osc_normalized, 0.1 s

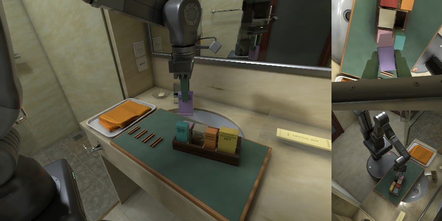R 569 -85 226, 0 0 -100, -75 -66 0, 27. Camera 252 -449 463, 46 72 -52, 80 -59 -10

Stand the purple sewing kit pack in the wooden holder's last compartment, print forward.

[-0.016, -0.099, -0.006, -0.002, -0.003, -0.085, 0.54]
